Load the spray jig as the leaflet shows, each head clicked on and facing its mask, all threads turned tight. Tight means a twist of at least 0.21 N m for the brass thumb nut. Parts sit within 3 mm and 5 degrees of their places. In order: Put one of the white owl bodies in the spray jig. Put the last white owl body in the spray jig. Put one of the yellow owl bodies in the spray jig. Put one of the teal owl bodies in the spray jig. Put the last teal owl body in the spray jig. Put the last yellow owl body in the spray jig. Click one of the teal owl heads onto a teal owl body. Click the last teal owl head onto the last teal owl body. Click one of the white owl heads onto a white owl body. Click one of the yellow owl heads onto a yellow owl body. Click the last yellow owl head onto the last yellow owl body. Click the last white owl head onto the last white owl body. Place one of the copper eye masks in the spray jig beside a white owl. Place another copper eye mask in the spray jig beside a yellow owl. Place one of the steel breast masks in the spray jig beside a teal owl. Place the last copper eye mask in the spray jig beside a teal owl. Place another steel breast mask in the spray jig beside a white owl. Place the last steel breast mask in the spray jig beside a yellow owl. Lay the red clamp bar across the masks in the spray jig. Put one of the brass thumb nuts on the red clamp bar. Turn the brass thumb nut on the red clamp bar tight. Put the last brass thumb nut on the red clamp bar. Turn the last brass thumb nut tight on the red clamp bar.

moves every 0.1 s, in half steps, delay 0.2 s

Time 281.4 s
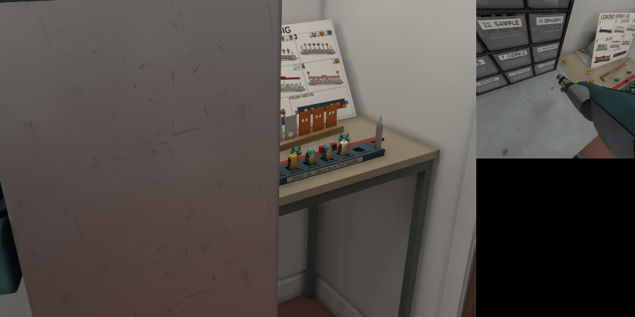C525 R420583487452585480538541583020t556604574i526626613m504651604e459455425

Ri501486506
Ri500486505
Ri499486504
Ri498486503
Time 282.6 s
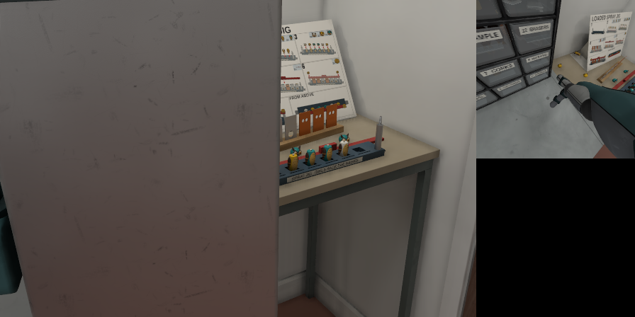C525 R425584502447584491547538579000t556604574i525573625m504651604e459459435

R543510600516522507500i498487496
R543510600515520506500i498488495
R542510602515520506500i498488494
R540512601516518507500i498488494
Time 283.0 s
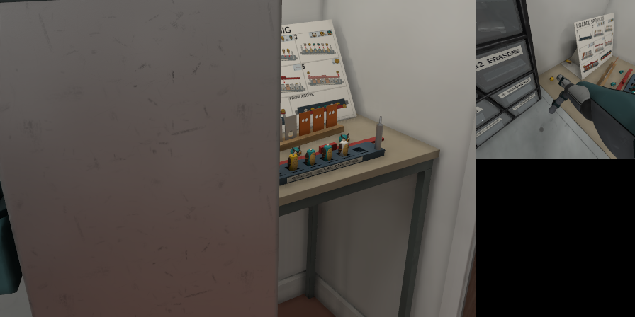C525 R432586523442581508557533575000t556604574i522557621m504651604e460465446

R541512599516518507500i499489493
R538518596515516506500i499489492
R536526592515514506500i499490492
R528538585515512506500i499491491
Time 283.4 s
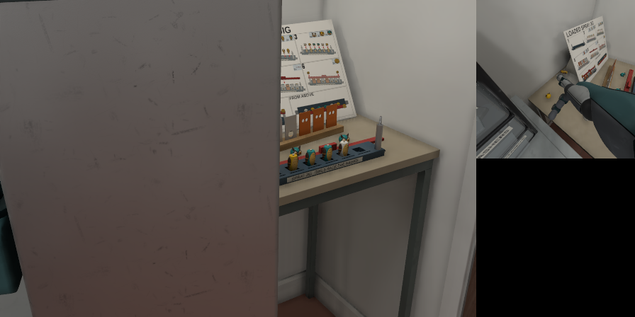C525 R439588544440576524565529571000t556604574i521542613m504651604e462473457

R522546580515510506500i499493493
R517552571514508504500i499496494
R514558563512506503500i500498495
R511560559511506505500i500499496
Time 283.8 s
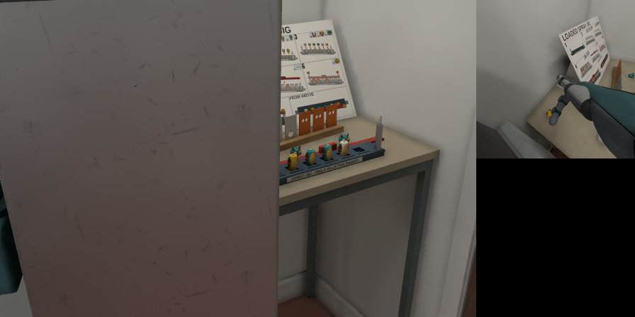C525 R443595560439572534568526568000t556604574i519532603m504651604e463482466

R510562557511506505500i500499496
R510560557511506505500i500499496
R511556555509504504500i500499496
R515548550507504503500i500500496
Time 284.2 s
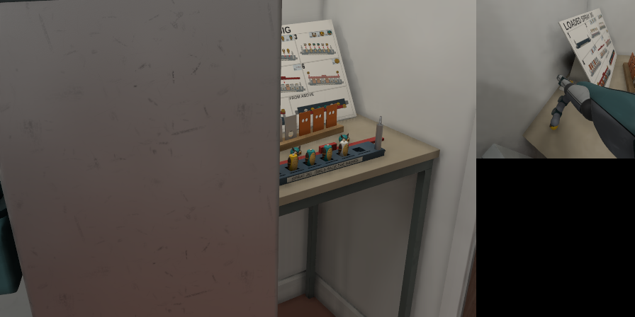C525 R445609574439567542571523567000t556604574i519530597m504651604e463501478

R521538546505504502500i500500496
R523526543504504502500i500500496
R524518539502504501500i500500496
R526514536502504501500i500500496
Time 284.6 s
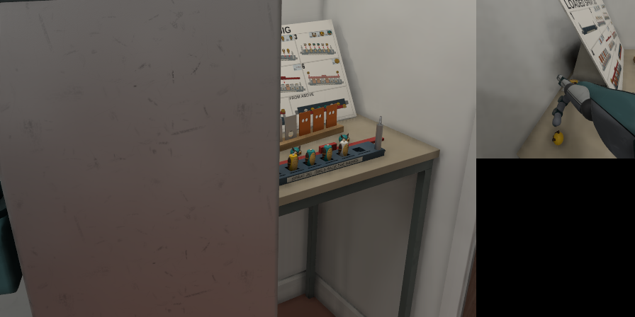C525 R448618585439564547572521566000t556604574i519529592m504651604e465514483

R527512532502504501500i500500496
R524512530502504501500i500500496
R522510529i500501496
R517508521500502500500i500501496
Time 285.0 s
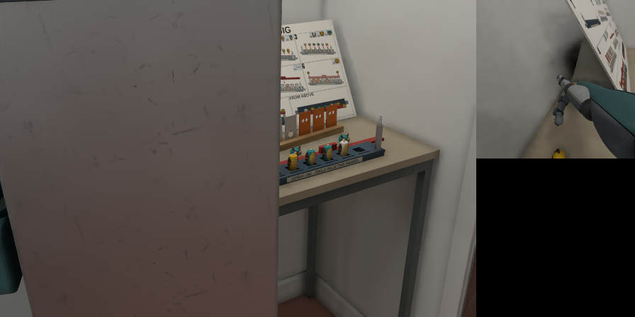C525 R453620592440563549574521564000t556604574i519529586m504651604e467522485

Ri500501496
Ri500501496
Ri500501496
Ri500501496
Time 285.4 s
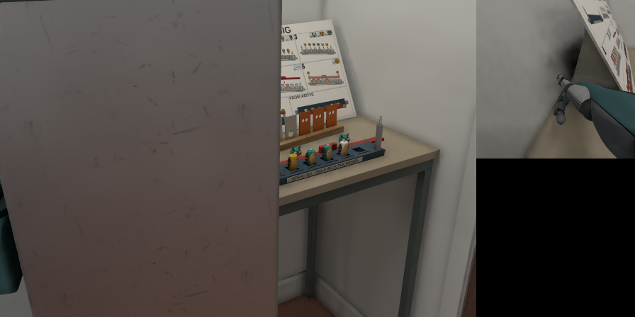C525 R455622596441563550575521563000t556604574i519531581m504651604e468525485

R504500506i500501497
R510500513500502500500i500502497
R515502520i500502497
R517502521i500502497
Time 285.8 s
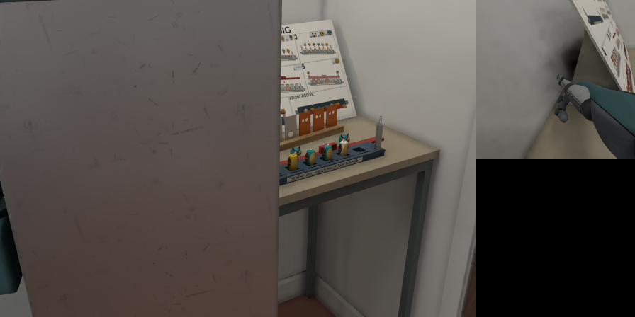C525 R456622597441563550575521563000t556604574i519532577m504651604e468525485

R515502520500502500500i501502497
R514504517i501502497
R512504516i501502497
R511506514i500502497
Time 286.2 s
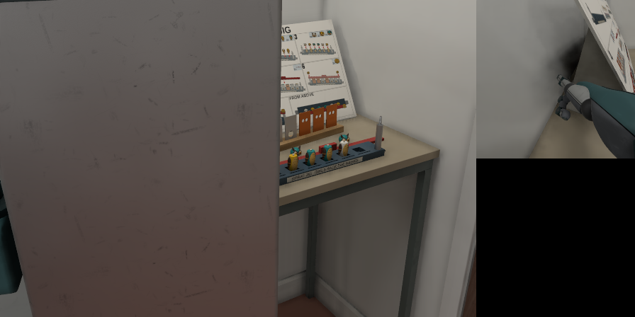C525 R459622601442563551576521561000t556604574i520535572m504651604e469531486

R509508510502502501500i500502497
R506510507i500502497
R505510504500500500500i500502497
R503510503i500502497
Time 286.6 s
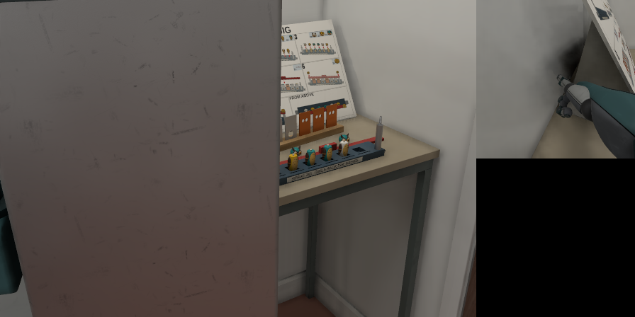C525 R460624604442563552577521561000t556604574i520538568m504651604e470535486

R501506498498500499500i500502497
R496504494496500500500i501503498
R492498492494498499500i501502498
R491498490494498499500
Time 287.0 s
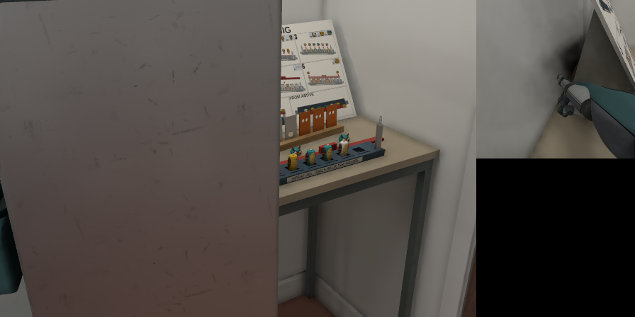C525 R461625603442564551577522560000t556604574i520540564m504651604e470536486

R491498490491498500500
R490496489489500500500
R490496489489498500500m499499501
R490496489491498500500
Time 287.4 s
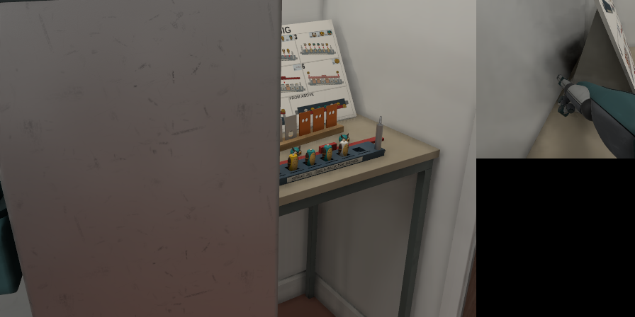C525 R459625601442567546576525560000t556604574i521542563m505651604e469533486

R492496492
R497498497497500501500
hold
hold
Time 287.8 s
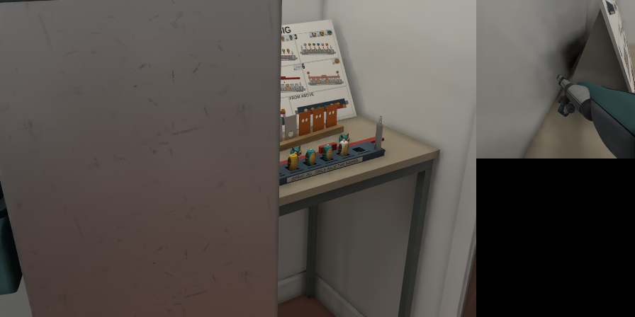C525 R457625599441569543576527559000t556604574i521542563m504650605e469531486

hold
R496498494496498500500
R490498489491498500500
R487496485489498500500
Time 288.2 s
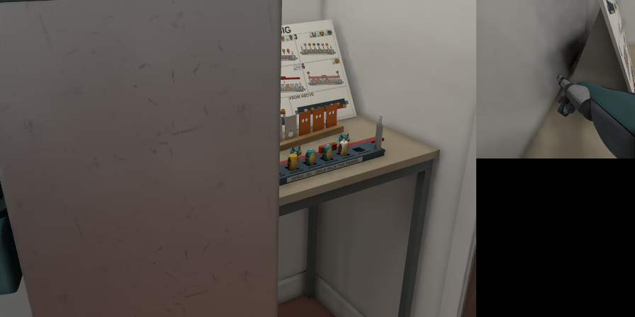C525 R457625599441569543576528559000t556604574i521542563m504650605e469531486

R487496485487498499500
R487496485487498501500
R484496486487498501500
R484498486486498498500m501500500
